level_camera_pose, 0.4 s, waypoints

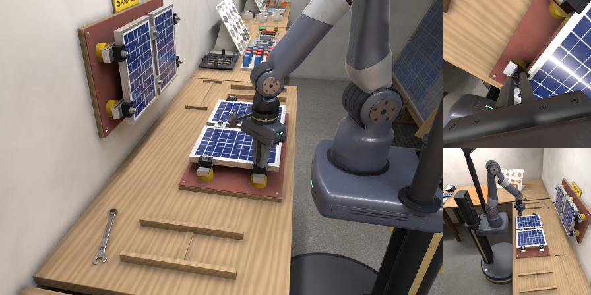R 105 512 777, -1 100 0, -63 0 77, 14. Base. Camera 604, 0 52 86, 100 -1 0
R526628444499600500437500577014 B500500500

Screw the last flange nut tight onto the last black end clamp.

R526628444500600500400500496029 B501500500
